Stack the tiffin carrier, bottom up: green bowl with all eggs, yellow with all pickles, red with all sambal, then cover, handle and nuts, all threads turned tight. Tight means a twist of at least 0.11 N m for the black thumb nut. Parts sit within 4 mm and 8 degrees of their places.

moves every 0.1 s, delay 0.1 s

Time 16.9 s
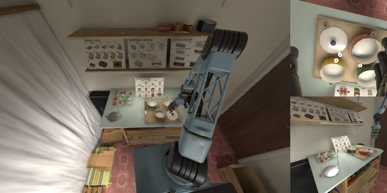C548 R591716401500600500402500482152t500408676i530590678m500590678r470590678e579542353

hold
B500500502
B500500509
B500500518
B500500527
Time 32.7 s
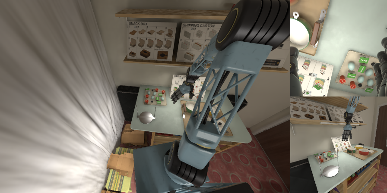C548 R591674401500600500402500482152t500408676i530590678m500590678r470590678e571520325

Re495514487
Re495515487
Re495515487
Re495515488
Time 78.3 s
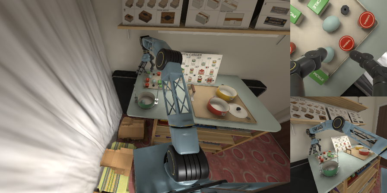C548 R514649474516595473420497440043t500466676i530625657m500532678r470624657e534576381

R506523519499491498500
R503518509500495498500
R501509501
hold
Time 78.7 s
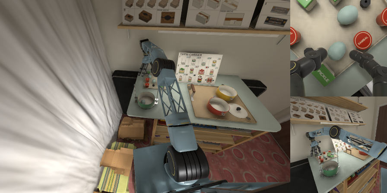C548 R516657479520594474426497433043t500466676i530625657m500532678r470624657e531587386

hold
hold
R499505501t500498500m500502500
R499512502t500497500m500504500
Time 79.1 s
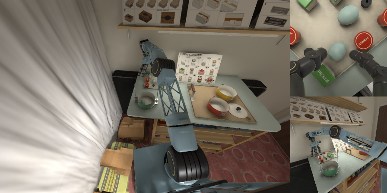C548 R515657479521594474426498433043t500466676i530625657m500532678r470624657e531586385

R500517502
R500518501501500501500
R500516500
R500513500
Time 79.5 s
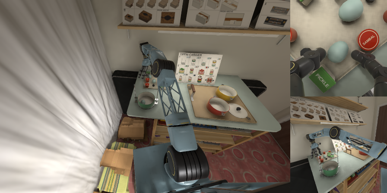C548 R515664480520595475426498433049t500463676i530625657m500535678r470624657e531588386

R500508500
hold
hold
hold
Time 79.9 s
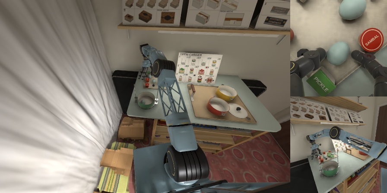C548 R515667480520595475426498433050t500463676i530625657m500536678r470624657e532588386

Rt500502500m500499500
Rt500505500m500495500
Rt500509500m500492500
Rt500511500m500489500
Rt500512500m500489500
Rt500501499m500497499
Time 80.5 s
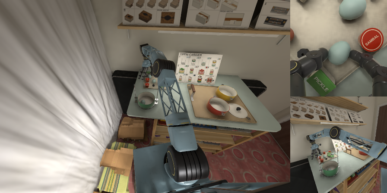C548 R515666480520595475426498433039t500469676i530625657m500531678r470624657e532588386

Rt500503498i500495504m500492497r500495504
Rt500506497i500493506m500486495r500493506
Ri500493506m500488496r500492506
Rt500509497i500492506m500487496r500492506
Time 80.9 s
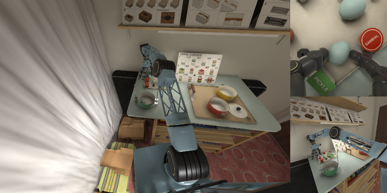C548 R515666480520595475426498433038t500469676i530621660m500530678r470621660e532588386

Ri500492506r500492506
Ri500492506r500492505
Rt500508498i500492505r500492505
Ri500504497r500505496
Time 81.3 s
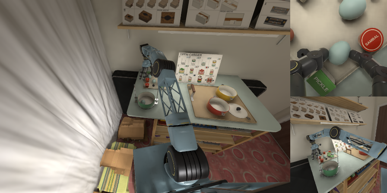C548 R515667480520595475426498433037t500469676i530611668m500530678r470609668e532588386

Ri500505496r500505496
Ri500505496
Ri500505496r500505496
Ri500505496r500505496
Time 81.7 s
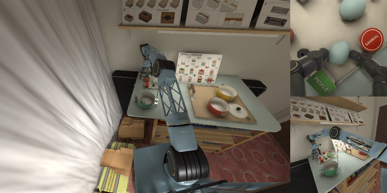C548 R515667480520595475426498433037t500469676i530614666m500530678r470613665e532588386

Ri500505496
Ri500505496r500503498
hold
hold
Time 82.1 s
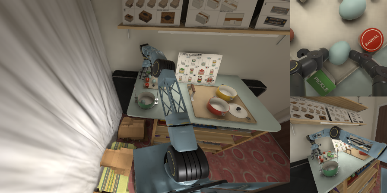C548 R515667480520595475426498433037t500469676i530620661m500530678r470618661e532588386

hold
R500493499
R499486496
R497476487500501500500
R495469476500502500500
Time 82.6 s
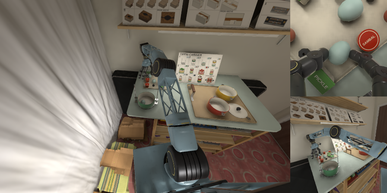C548 R515663479520595475426498433037t500469676i530621660m500530678r470619661e532587385

R491466466501502500500e512445475
R487468459501503500500e512444471
R482473456501503500500
R478476454500503500500
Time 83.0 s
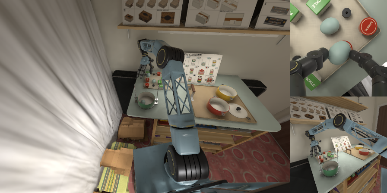C548 R511650464519595476424499435037t500469676i530621660m500530678r470619661e536566376

R473478454500503501500
R470480456500503501500
R469481457
R470481456499502500500
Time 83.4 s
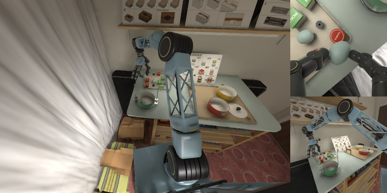C548 R500642446518596477421500438037t500469676i530621660m500530678r470619661e536548363

R476477455499502500500
R483474453500503501500
R493471453
R502469453500502501500
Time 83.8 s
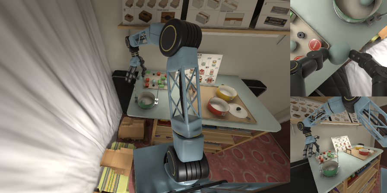C548 R491633427517596477419500441037t500469676i530621660m500530678r470619661e535535349

R510469454500503500500
R515470454
R519474453499502500500
R523480453499503500500
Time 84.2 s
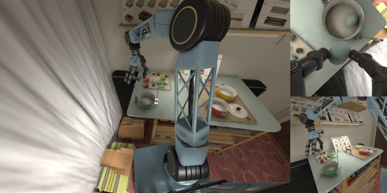C548 R495621407516596478418501443037t500469676i530621660m500530678r470619661e539521330

R526493454499503500500
R526507456500503500500
R523525463
R519538471
